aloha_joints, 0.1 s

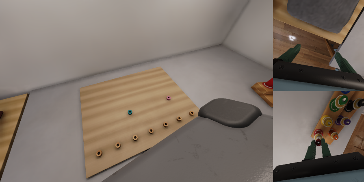R joints 107 115 -68 72 -86 99 -147, 181 -788 141, 0 0 -100, -96 -27 0, 18. L joints 65 108 -20 115 -71 96 -162, 352 507 181, 0 0 -100, 0 -100 0, 110. Torso joints 324. Base. Head -30 50. Camera 207 -38 420, 56 -32 -77, -50 -87 0
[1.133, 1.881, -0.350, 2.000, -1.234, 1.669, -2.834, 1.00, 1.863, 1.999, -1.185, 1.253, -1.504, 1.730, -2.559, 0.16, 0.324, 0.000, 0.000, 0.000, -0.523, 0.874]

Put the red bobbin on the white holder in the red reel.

[1.133, 1.881, -0.350, 2.000, -1.234, 1.669, -2.834, 1.00, 1.864, 2.001, -1.196, 1.258, -1.500, 1.721, -2.556, 0.00, 0.324, 0.000, 0.000, 0.000, -0.522, 0.874]
